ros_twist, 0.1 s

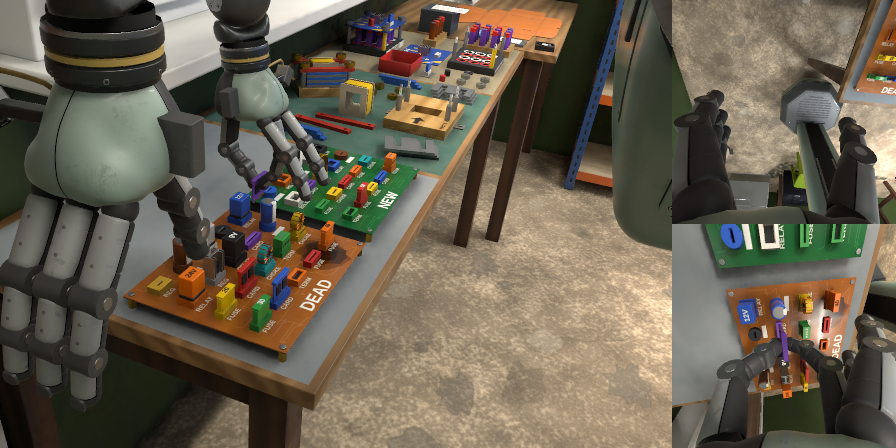R 516 -142 93, -14 0 -99, -99 3 14, 0, tips 0 -9 144, 23 84 143, 0 7 146, -23 79 145. L 399 271 215, 0 0 -100, 0 -100 0, 126, tips 0 76 145, 23 -74 147, 0 -74 147, -23 -74 147. Base. Camera 179 535 471, 27 -82 -51, -93 -36 8

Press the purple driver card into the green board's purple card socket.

right_twist: {linear: {x: -0.005, y: -0.235, z: 0.025}, angular: {x: 0.00, y: 0.00, z: 0.00}}
right_gripper: {position: 0.000}
right_thumb: {thumb_x: 0.000, thumb_y: 0.000, thumb_z: 0.000}
right_index: {index_x: 0.000, index_y: -0.015, index_z: 0.006}
right_middle: {middle_x: 0.000, middle_y: 0.000, middle_z: 0.000}
right_ring: {ring_x: 0.000, ring_y: 0.000, ring_z: 0.000}
left_twist: {linear: {x: 0.000, y: 0.000, z: 0.000}, angular: {x: 0.00, y: 0.00, z: 0.00}}
left_gripper: {position: 0.126}
left_thumb: {thumb_x: 0.000, thumb_y: 0.000, thumb_z: 0.000}
left_index: {index_x: 0.000, index_y: 0.000, index_z: 0.000}
left_middle: {middle_x: 0.000, middle_y: 0.000, middle_z: 0.000}
left_ring: {ring_x: 0.000, ring_y: 0.000, ring_z: 0.000}
cmd_vel: {linear: {x: 0.000, y: 0.000}, angular: {z: 0.00}}
